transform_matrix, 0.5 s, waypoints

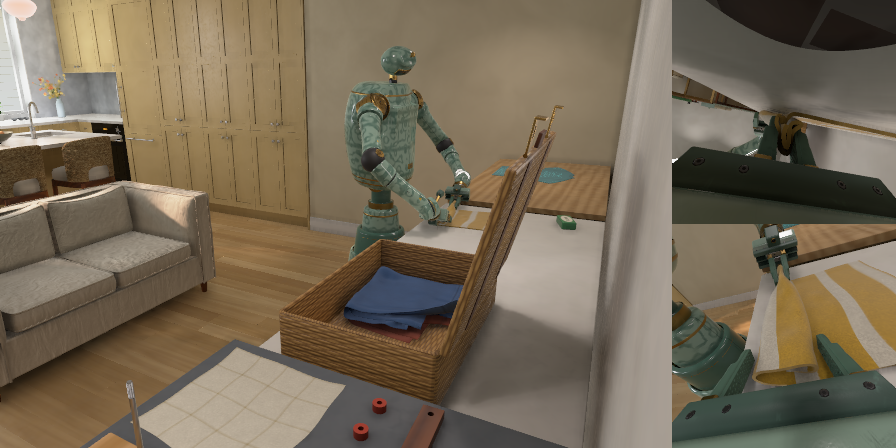R 358 -196 801, -6 89 -44, 100 6 -1, 87. L 362 10 803, 5 -90 -44, 100 6 -1, 15. Base. Camera 939 -2135 1405, -47 83 -30, 87 49 -1
right matrix: -0.017 0.998 -0.061 0.358 0.444 0.063 0.894 -0.196 0.896 -0.012 -0.444 0.801; gripper: 0.087
left matrix: -0.034 0.998 0.053 0.362 0.436 0.063 -0.898 0.010 -0.899 -0.008 -0.437 0.803; gripper: 0.015
base: 0.000 0.000 0.000

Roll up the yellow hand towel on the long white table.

right matrix: -0.018 0.998 -0.061 0.364 0.444 0.063 0.894 -0.196 0.896 -0.011 -0.444 0.801; gripper: 0.077
left matrix: -0.035 0.998 0.053 0.362 0.438 0.063 -0.897 0.010 -0.898 -0.008 -0.439 0.803; gripper: 0.012
